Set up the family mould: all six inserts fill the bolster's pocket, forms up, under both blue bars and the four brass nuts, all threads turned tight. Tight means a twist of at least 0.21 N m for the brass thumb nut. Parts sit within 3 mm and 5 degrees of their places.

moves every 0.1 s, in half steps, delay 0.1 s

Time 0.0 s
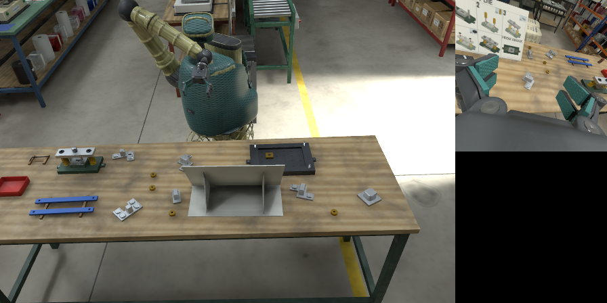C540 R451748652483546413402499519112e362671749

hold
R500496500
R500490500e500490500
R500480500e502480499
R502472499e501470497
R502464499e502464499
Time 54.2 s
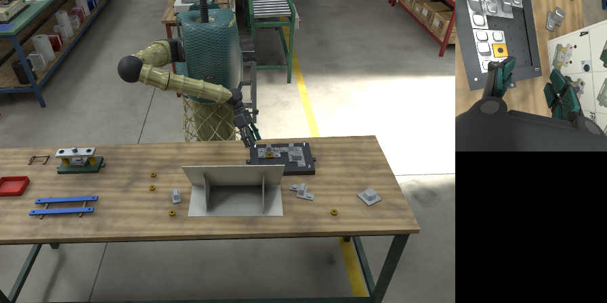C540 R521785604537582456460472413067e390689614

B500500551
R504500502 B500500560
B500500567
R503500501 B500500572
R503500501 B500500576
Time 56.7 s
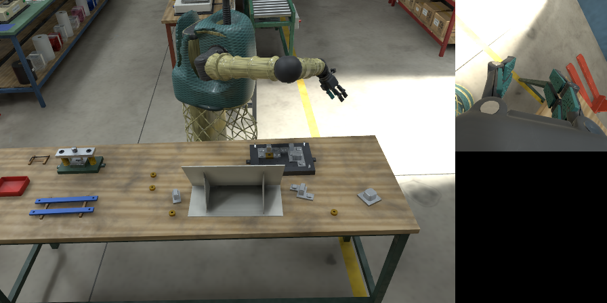C540 R643786701557582505547472416067e558689601

hold
hold
R501500502
hold
hold
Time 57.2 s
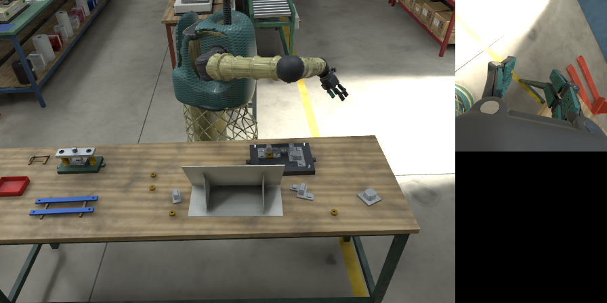C540 R644786701557582505548472416067e560689601

hold
hold
R501498476501504502500
R502494444501510502500
R502488408504516502500
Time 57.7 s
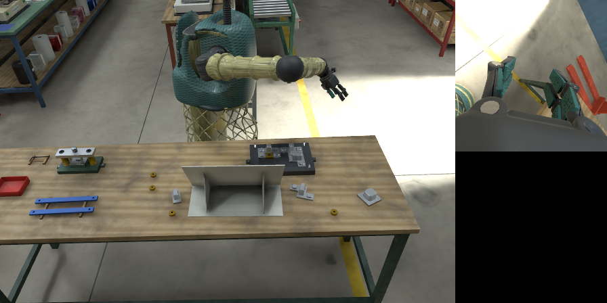C540 R644786700556583504547473416067e558689600

R503486384504522502500
R504486371504528500500
R503488369504532500500e429504441
R504488371506534498500e432512446
R504486371508538495500e431512449
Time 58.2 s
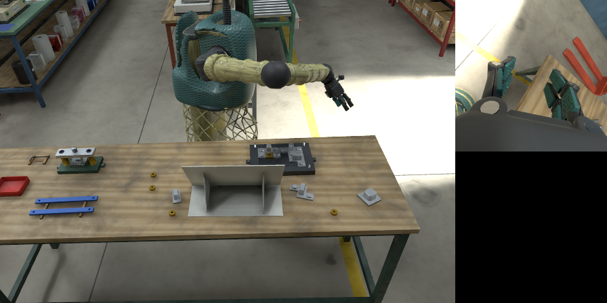C540 R644782669556583496527477407067e541688585

R504488371510538493500e435516454
R504490371511540495500e437518458
R505492368514542496500
R503492369513542494500
R503492369513542494500
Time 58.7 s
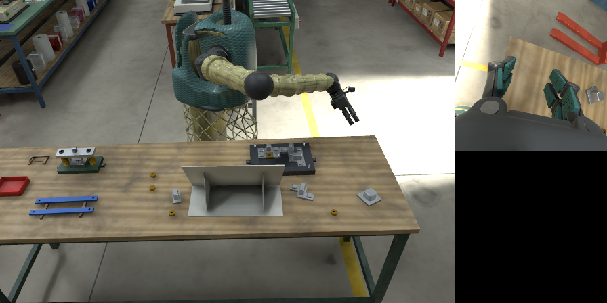C540 R646780634556582484491487401067e523693573

R504494371515542493500
R504498371513542491500e452528474
R503500372513540491500
R504502371513540491500
R503502369511540491500
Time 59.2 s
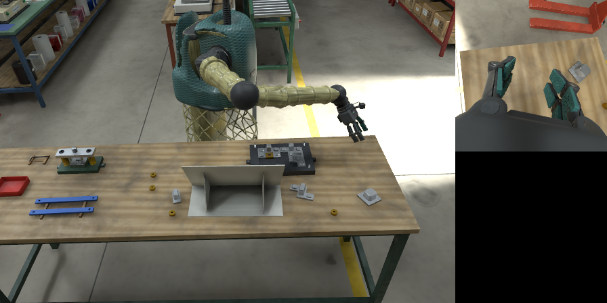C540 R647779598553581474454502411067e510699566

R503508372505540497500
R504512374498540501500
R507520374493540504500
R503530376490540507500e533522507
R503548384489536505500e539530508
